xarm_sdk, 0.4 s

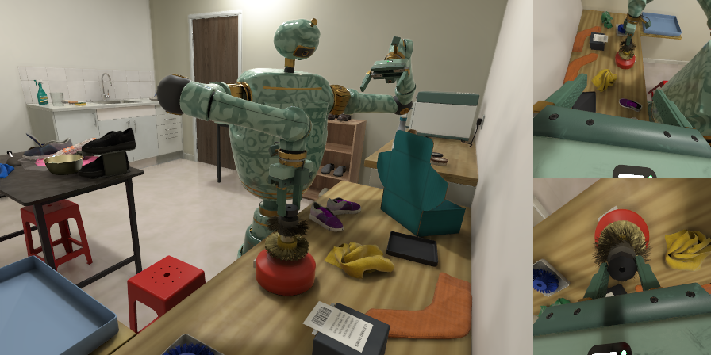R 453 -247 208, 0 0 -100, -22 98 0, 44. L 313 201 505, 30 -74 -60, -94 -32 -8, 110. Base. Camera 1029 -669 527, -81 49 -32, 51 86 3
right.set_servo_cartesian([453.3, -246.9, 208.3, 179.8, -0.1, -167.5])
right.set_gripper_position(341)
left.set_servo_cartesian([313.1, 201.3, 505.2, -172.5, -52.6, -77.4])
left.set_gripper_position(850)
base.move(0.0, 0.0, 0.0)

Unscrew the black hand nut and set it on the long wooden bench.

right.set_servo_cartesian([452.7, -247.7, 208.8, 180.3, -0.2, -169.9])
right.set_gripper_position(449)
left.set_servo_cartesian([313.0, 201.1, 505.4, -172.4, -52.6, -77.4])
